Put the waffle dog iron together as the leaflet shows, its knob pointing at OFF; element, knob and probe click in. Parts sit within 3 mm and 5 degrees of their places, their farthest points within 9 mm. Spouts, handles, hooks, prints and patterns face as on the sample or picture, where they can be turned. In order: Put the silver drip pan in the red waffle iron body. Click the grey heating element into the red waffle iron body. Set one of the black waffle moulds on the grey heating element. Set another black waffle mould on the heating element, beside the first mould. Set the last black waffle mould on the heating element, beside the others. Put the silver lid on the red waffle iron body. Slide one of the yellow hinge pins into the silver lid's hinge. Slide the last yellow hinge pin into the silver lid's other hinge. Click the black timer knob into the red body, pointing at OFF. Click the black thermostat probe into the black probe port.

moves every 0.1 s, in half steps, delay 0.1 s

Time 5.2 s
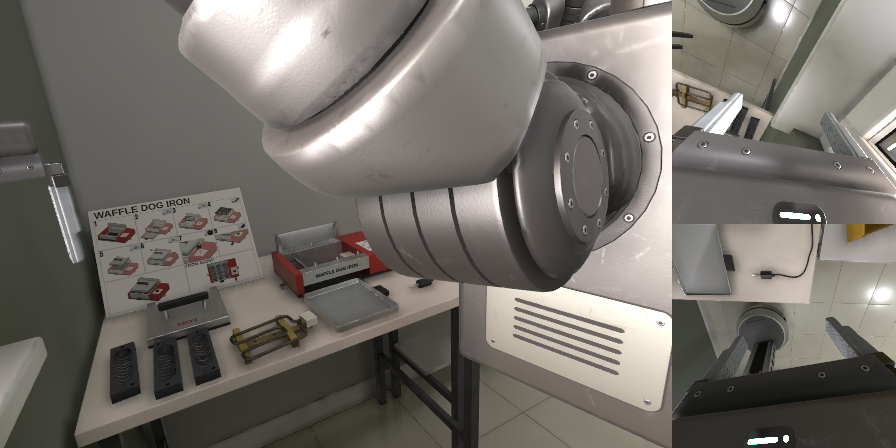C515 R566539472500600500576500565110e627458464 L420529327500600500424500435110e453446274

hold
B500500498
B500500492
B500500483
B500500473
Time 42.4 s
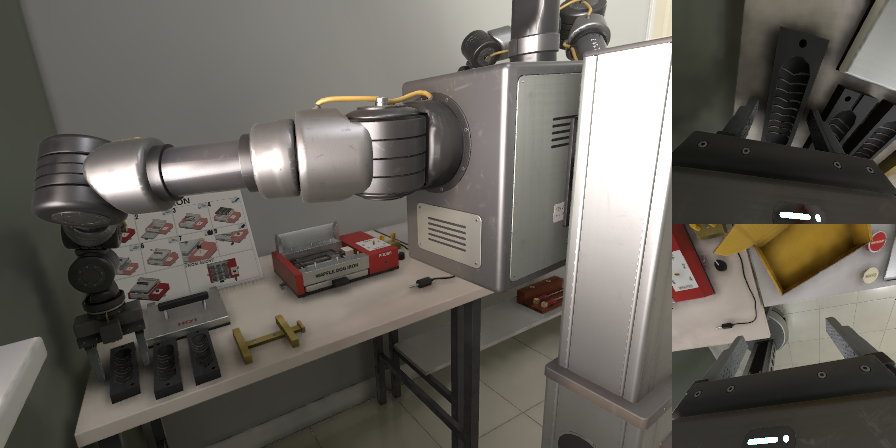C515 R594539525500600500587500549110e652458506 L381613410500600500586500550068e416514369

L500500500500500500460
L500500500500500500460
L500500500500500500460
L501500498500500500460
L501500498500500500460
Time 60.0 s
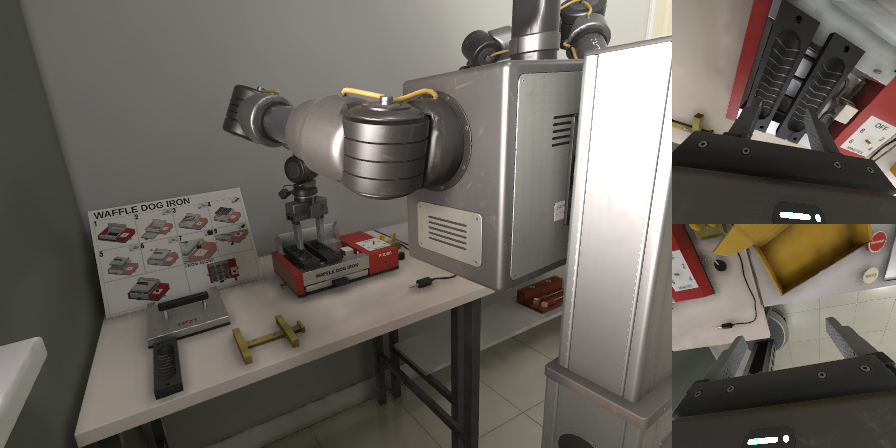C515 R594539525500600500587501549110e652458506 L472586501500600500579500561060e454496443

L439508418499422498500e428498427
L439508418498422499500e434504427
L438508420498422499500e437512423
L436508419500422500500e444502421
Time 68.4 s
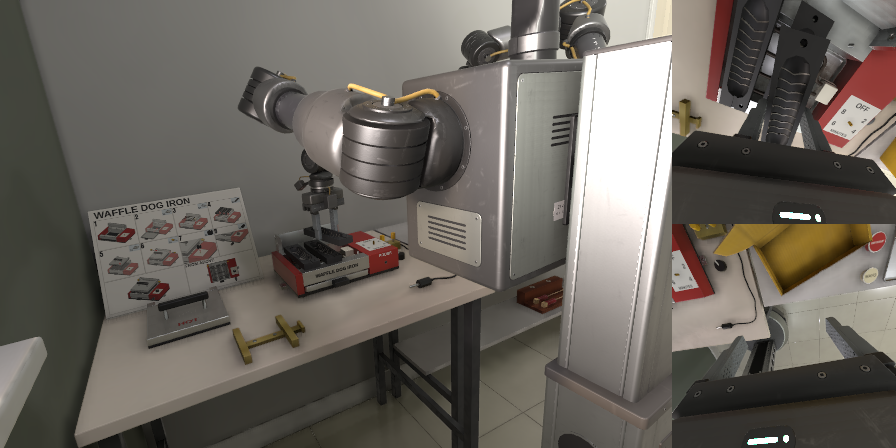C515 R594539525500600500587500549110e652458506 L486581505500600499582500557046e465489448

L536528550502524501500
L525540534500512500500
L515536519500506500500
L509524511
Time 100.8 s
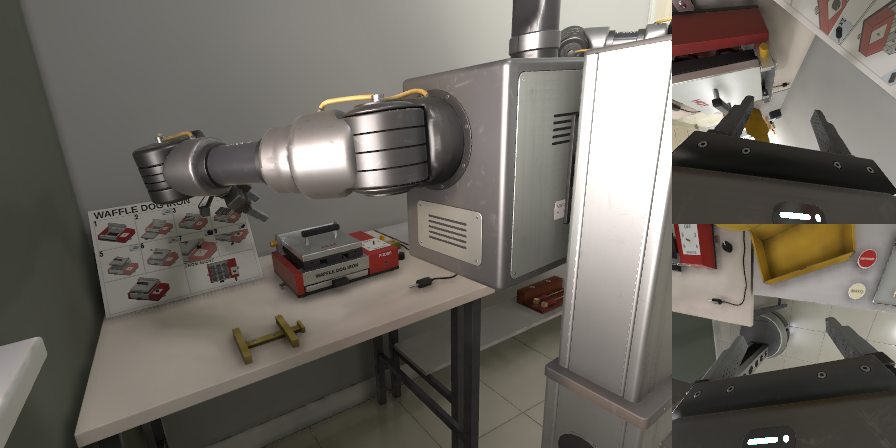C515 R632540523466594503566522572110e700478479 L438559514548562563462450578080e426516411

R473536478503466524500e525580501
R461534476505462524500e516584511
R450530477510458524500e505582520
R440526476512456522500e496574528
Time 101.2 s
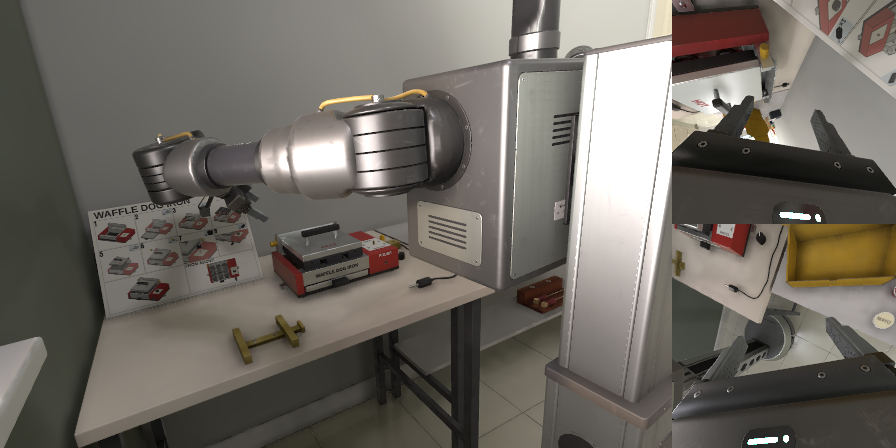C515 R625547519450586496541528587110e705495479 L438560514547562563462450578080e426516411

R433520474512452522500e486570535
R426514474514450523500e477566543
R421510471517448521500e467560549
R419502470519448520500e460542553
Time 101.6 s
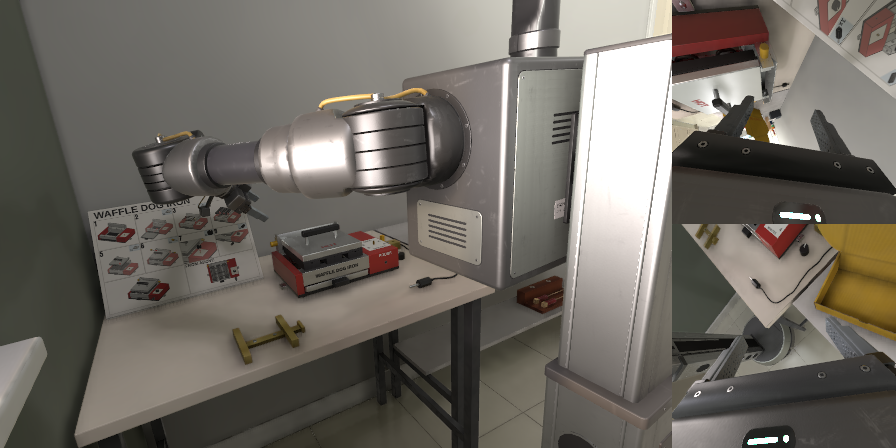C515 R611551513440578484503522598110e702510487 L438559514547562563462450578080e426516411

R420496468522446519500e453530555
R423492465524444517500e448518558
R427490464525444515500e443506559
R431488463525444514500e438498555
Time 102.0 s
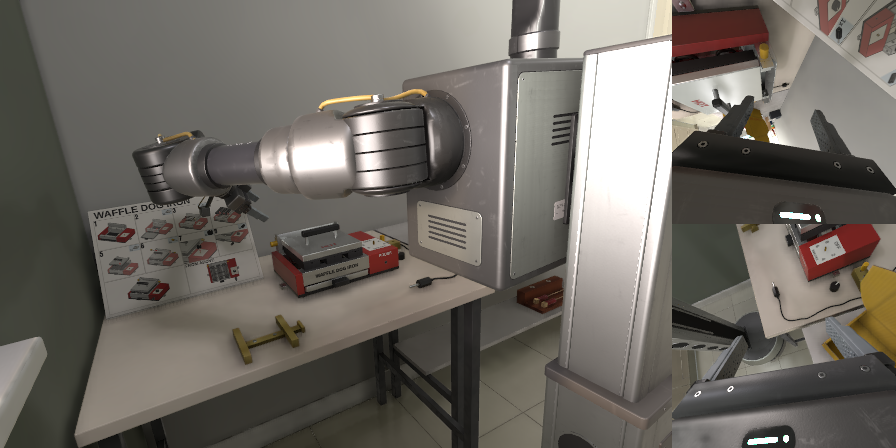C515 R594550506439574472462503593110e693517498 L438560514547562563462450578080e426516411

R440488464526446512500e439488553
R446488464526448510500e440476547
R452486465527450506500e437466546
R461486468528452504500e439458538
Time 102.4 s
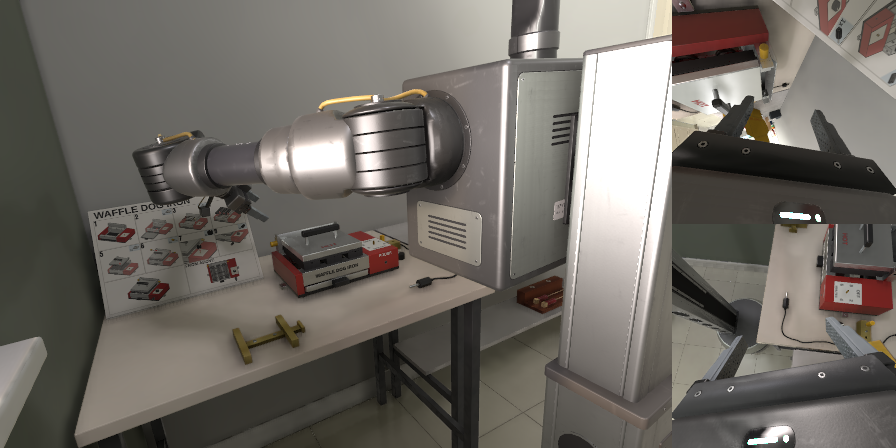C515 R583548500445575464433486573110e680515510 L438560514547562563462450578080e426516411

R469488470526454503500e444452529
R474490474527454501500e446448528
R481492478525458499500e448448522
R486492483523462498500e452448515
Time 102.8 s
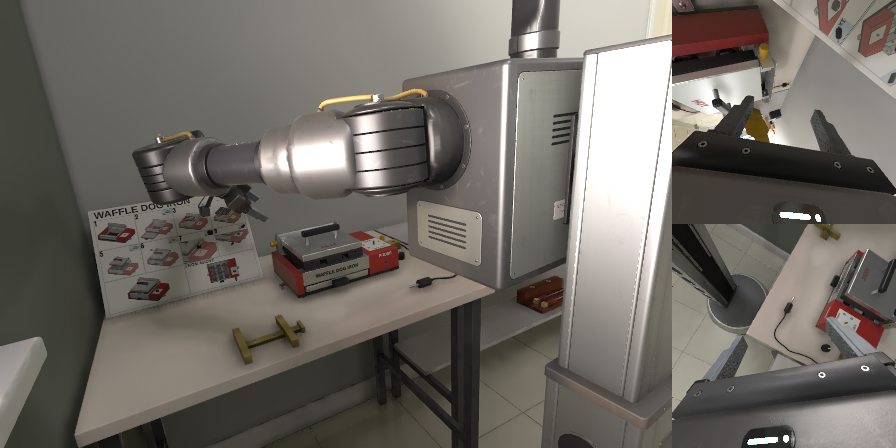C515 R576546494456581462413472542110e667505517 L438560514547562563462450578080e426516411

R489494486523466498500e458446509
R495494488522468496500e461444505
R498494491520470495500e465442500
R499494496518474495500e467448499
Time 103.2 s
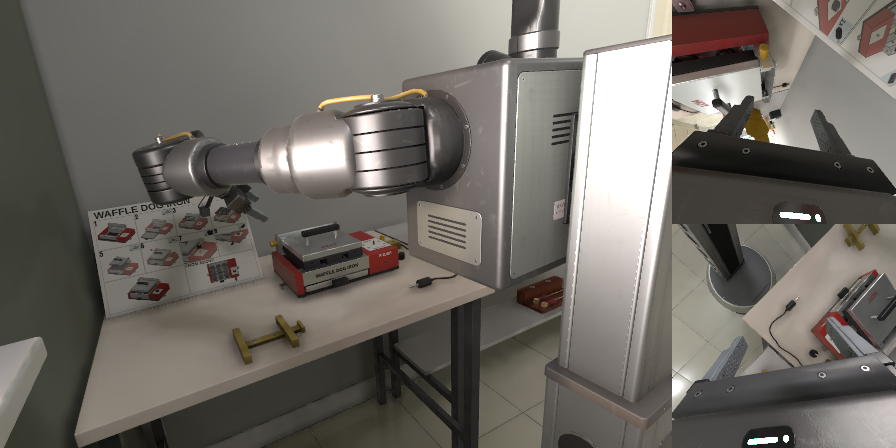C515 R573545491467588467406469513110e658494520 L438560514547562563462450578080e426516411

R501496498516478494500e471456498
R502496499514482494500e474462497
R504496499512484495500e481466494
R504496499509486496500
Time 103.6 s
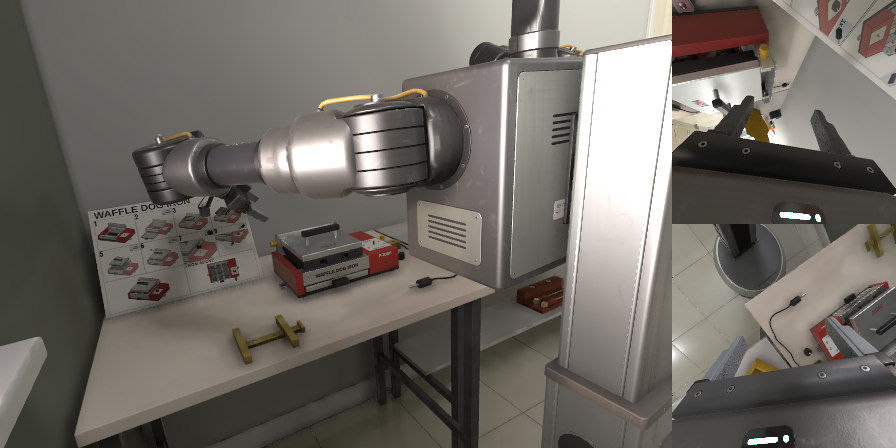C515 R573544490477594474404474491110e652484519 L438560514547562563462450578080e426516411

R504498501507490496500e489476495
R502498501505492497500
R500498500504496499500
hold
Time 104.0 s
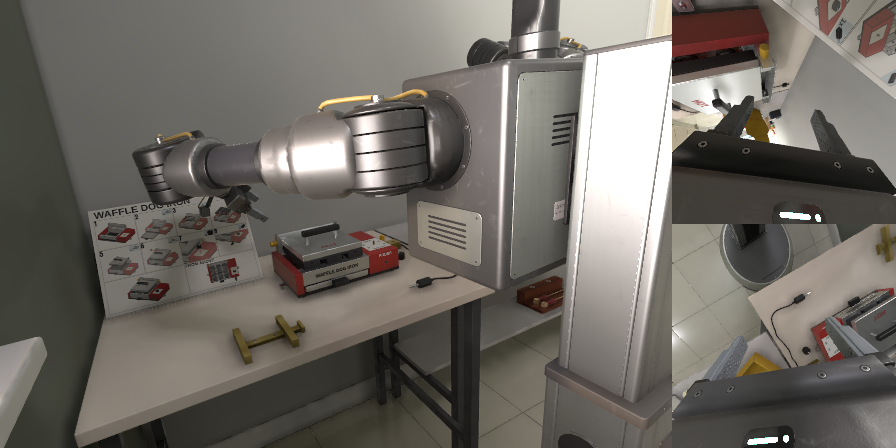C515 R574543490481595477404476483110e649479518 L438560514547562563462450578080e426516411

hold
R493508508504500499460
R484518518508500500460e480494503
R469534535518502501460e464482502
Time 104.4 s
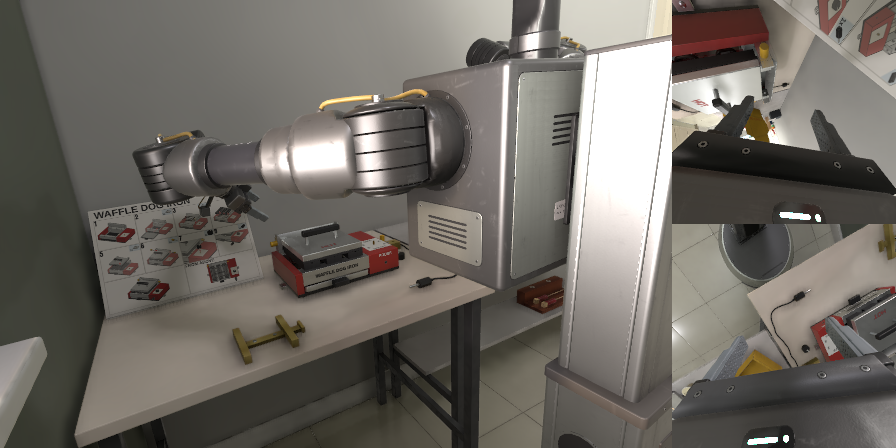C515 R574544490481596479404477482109e648478518 L438559514547562563462450578080e426516411

R456548550527504501460e446488507
R447560562535504500460e425502516
R443566569537506500468e413504512
R440566572539506501500e407498506
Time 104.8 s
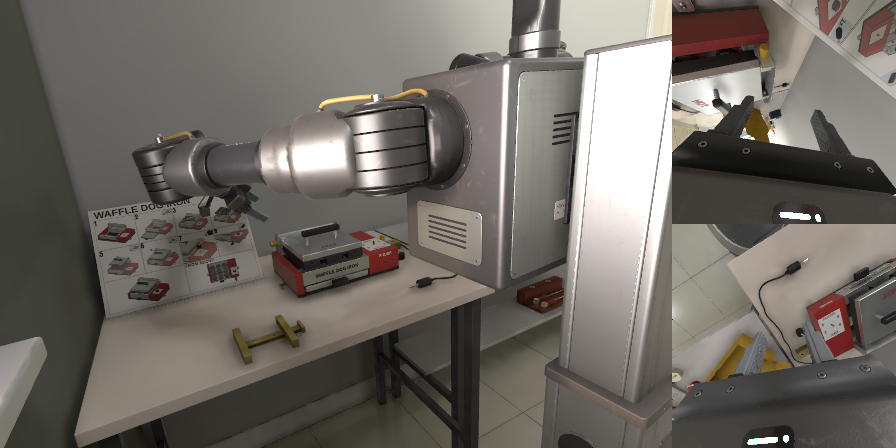C515 R564555502480598499404481480044e637477520 L438560514547562563462450578080e426516411

R440566572539506501500e403508505
R440566570541504502500e397522503
R441564568541504502500e393518496
R440564570540506499500e390524491
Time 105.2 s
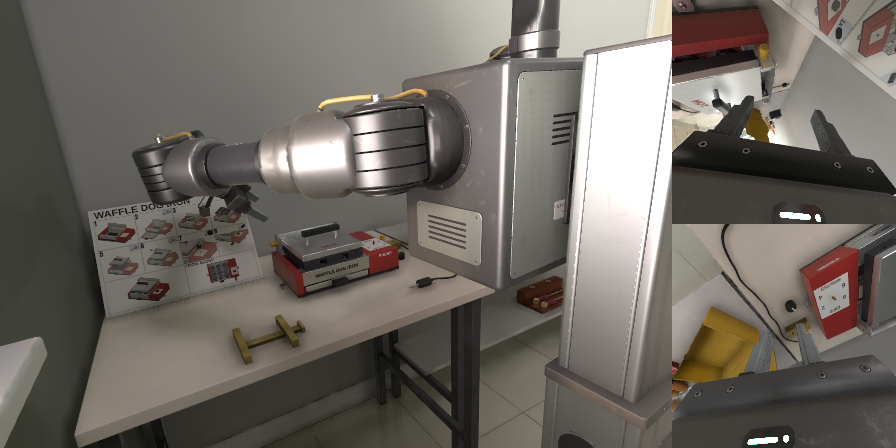C515 R551569517481594527403487479034e617479522 L438560514547562563462450578080e426516411

R440564572540506499500e391542489
R440562570540506499500e394554486
R441562568541506502500
R443560567539504501500
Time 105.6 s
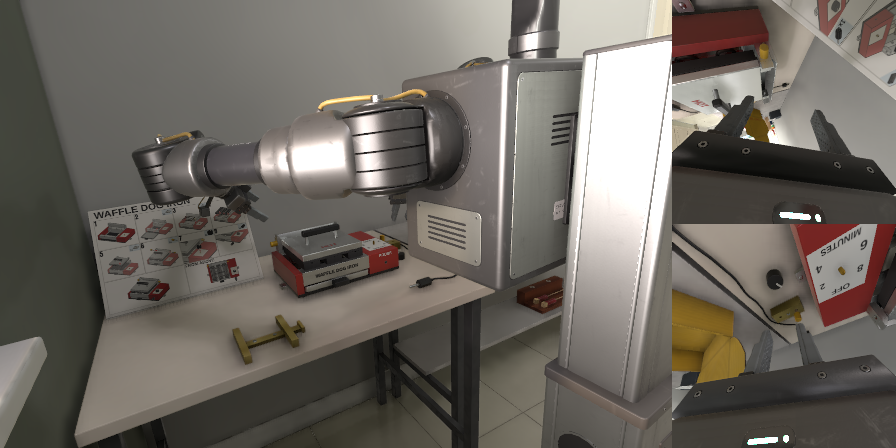C515 R539582532484583553402494480034e595486520 L438560514547562563462450578080e426516411

R449556560535504500500
R463544548523504500500e452562486
R481530530512502501500e482544497
R493518517e498524501
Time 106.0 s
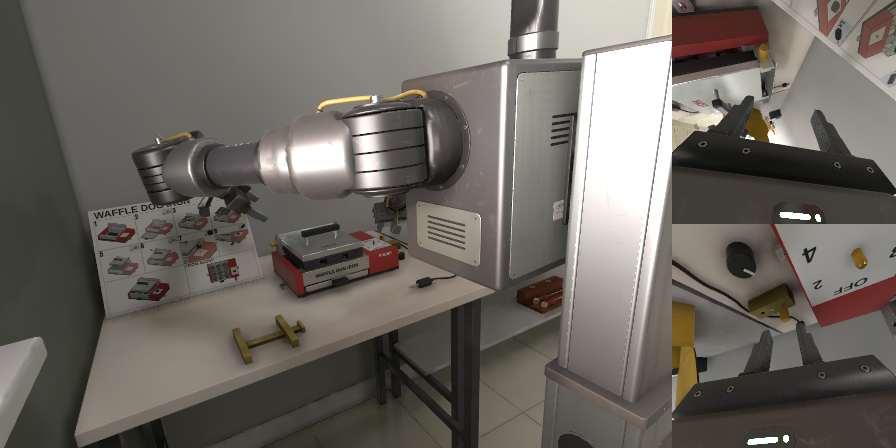C515 R530593543486571569402498482034e580500516 L438560514547562563462450578080e426516411

R500508508e501512502
R501504504
hold
R498500499
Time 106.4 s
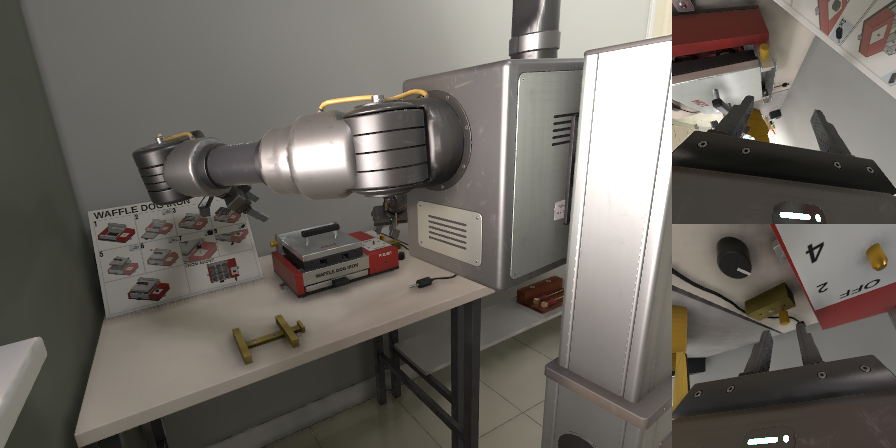C515 R529594545486570570402497482034e580504516 L438560514547562563462450578080e426516411

hold
hold
R501504502
R500508508
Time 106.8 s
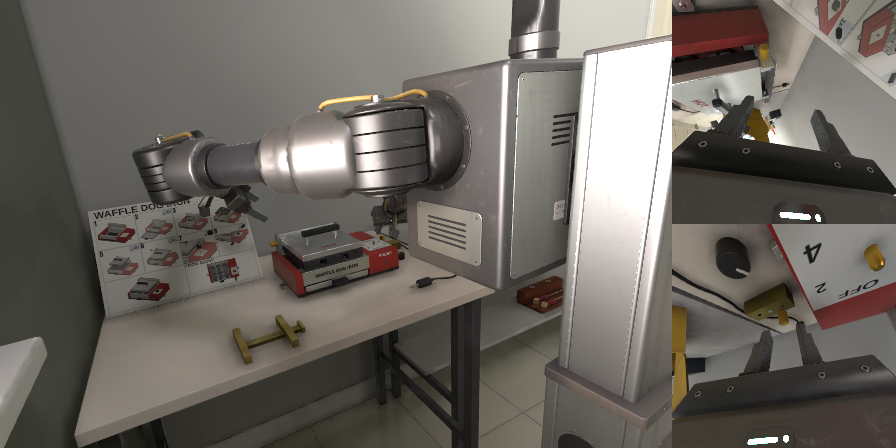C515 R529594545485570570402497482034e580504516 L438560514547562563462450578080e426516411

R497516516
R493524523
R493528525e510532507
R493526525e516538509
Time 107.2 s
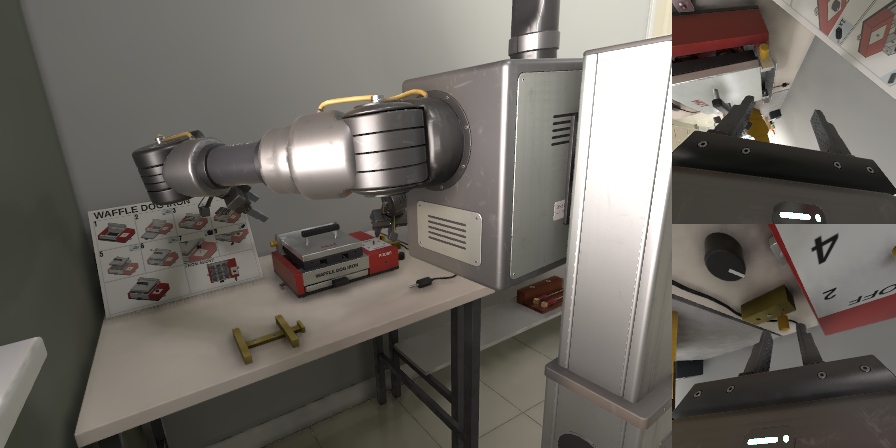C515 R528598548486570570402498482034e580507517 L438560514547562563462450578080e426516411

R497520518 L500500500
R499512512
hold
hold
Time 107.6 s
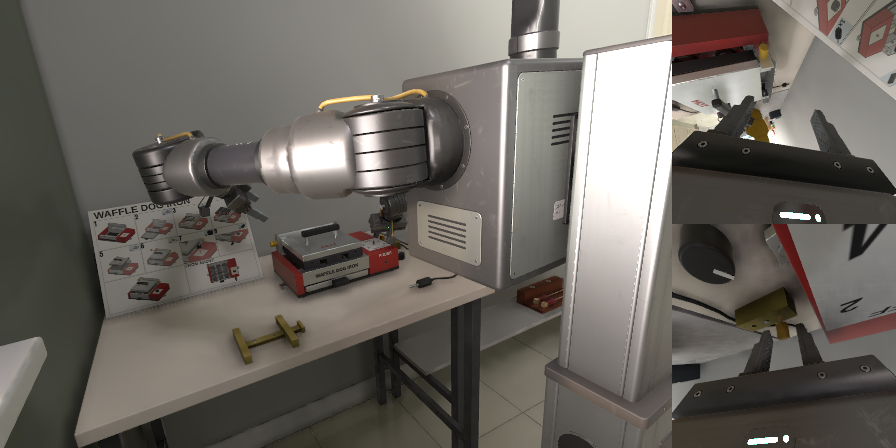C515 R527602553486570570402498482034e582512518 L438560514547562563462450578080e426516411

R501500498
R500500500500500500466
hold
hold
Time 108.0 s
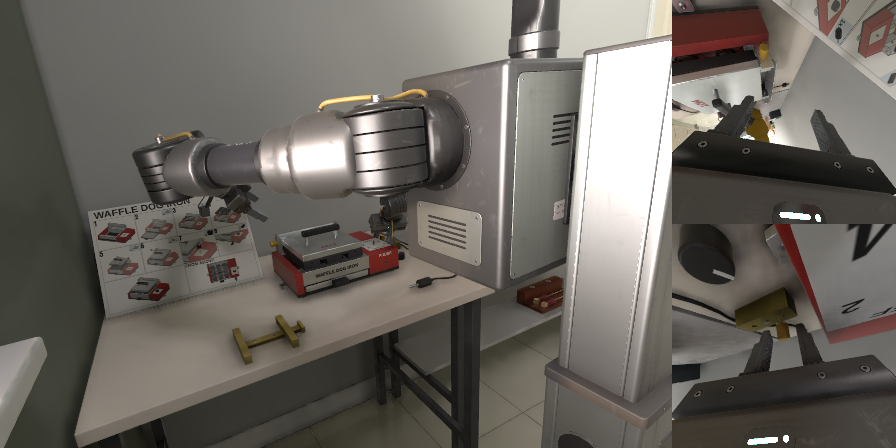C515 R527602552486570570402498482027e582512518 L438560514547562563462450578080e426516411

hold
hold
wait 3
R501492498
R501482498
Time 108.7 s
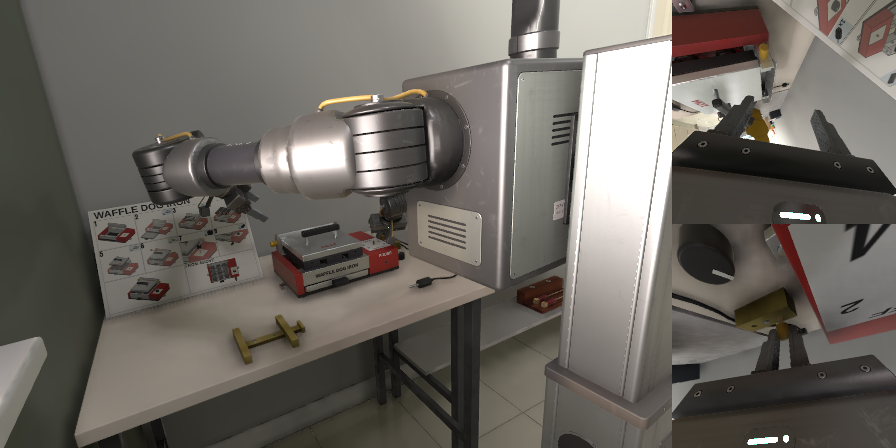C515 R527602552486570570402498482014e582512518 L438560514547562563462450578080e426516411

R500464500
R496448501
R482432503498500501500
R472428504494502505500
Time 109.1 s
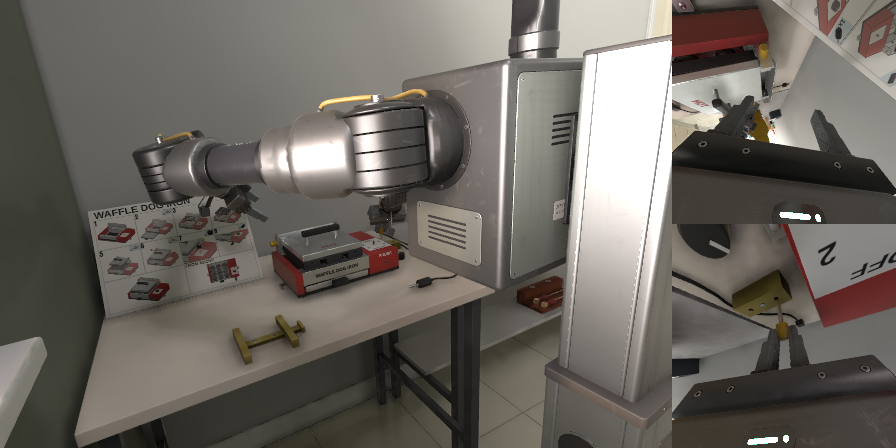C515 R527594552485570570402497482014e583508518 L438560514548562563462450578080e426516411

R470442504487506515500
R473464500480510527500
R479482500471514535500
R486496498464518539500
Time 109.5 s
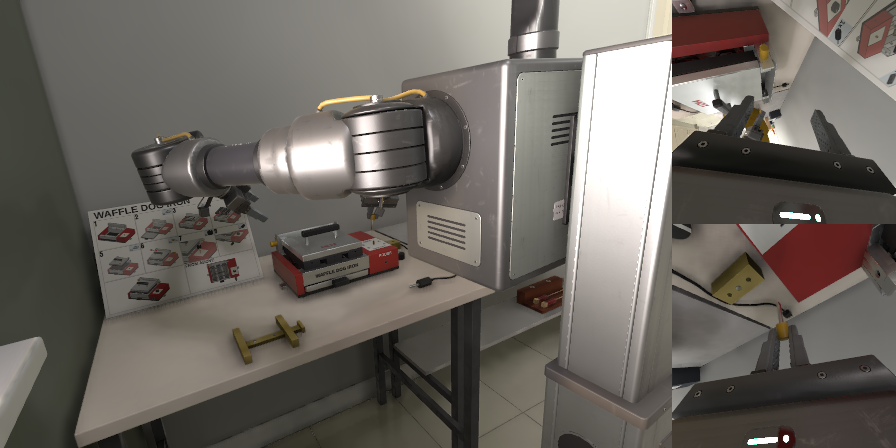C515 R521583553480574564402485487014e586500519 L438560514548562563462450578080e426516411

R487502496459520540500e566514523
R487502494455520539500e560518522
R485502494454522537500
R487500494453522532500
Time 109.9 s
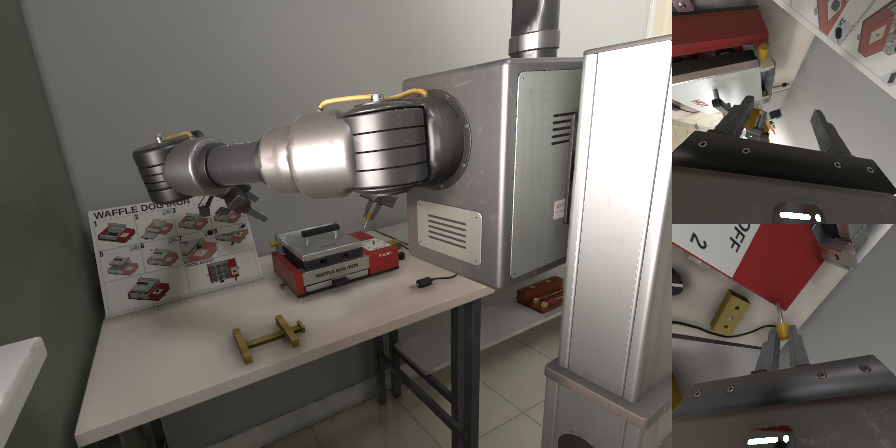C515 R517583552464583543411455513014e599503524 L438560514548562563462450578080e426516411

R487500494452522530500
R487498494450522527500
R488498492449522525500
R488498492448524522500
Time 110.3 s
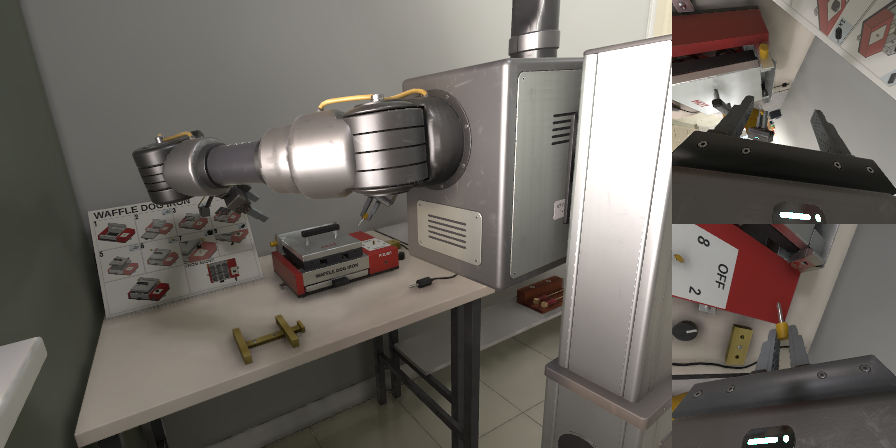C515 R514583551451585520427448544014e607510526 L438560514547562563462450578080e426516411

R488498492447524518500
R488498492444522515500
R488496492445520511500
R488496492443520509500
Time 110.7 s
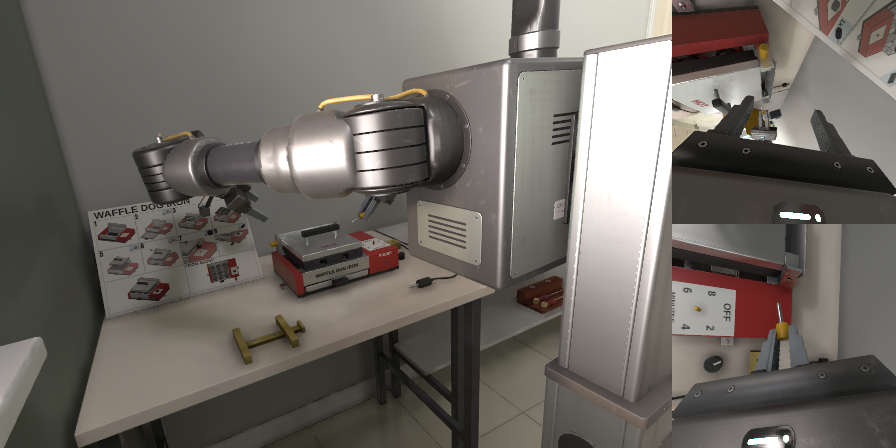C515 R512583549442581495443463573014e608516526 L438560514547562563462450578080e426516411

R487498494444520505500
R485502494447516503500
R476522497460512501500
R466540501475508499500
